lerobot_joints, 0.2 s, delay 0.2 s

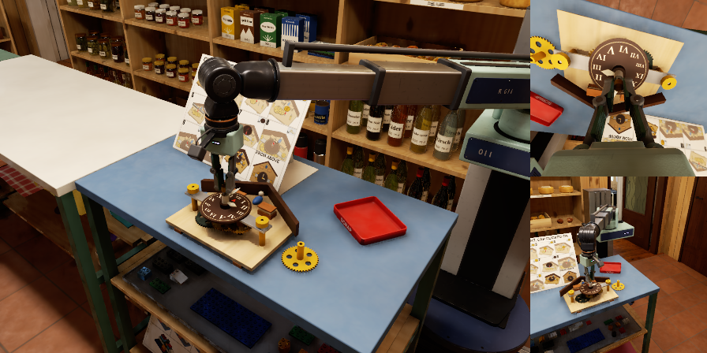R joints 33 97 195 195 0 -97 -48, 758 -460 136, 0 0 -100, 25 -97 1, 14. Torso joints 584. Base. Camera 1303 66 621, -67 -52 -53, -61 79 0
{"j1.pos": 33.0, "j2.pos": 97.3, "j3.pos": 195.1, "j4.pos": 195.1, "j5.pos": -0.1, "j6.pos": -97.1, "j7.pos": -47.6, "grip.pos": 14, "t1.pos": 584.5, "forward.pos": 0.0, "left.pos": 0.0, "turn_left.pos": 0.0}

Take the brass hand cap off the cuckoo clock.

{"j1.pos": 32.7, "j2.pos": 98.7, "j3.pos": 192.1, "j4.pos": 192.1, "j5.pos": -0.1, "j6.pos": -98.4, "j7.pos": -46.6, "grip.pos": 0, "t1.pos": 584.5, "forward.pos": 0.0, "left.pos": 0.0, "turn_left.pos": 0.0}
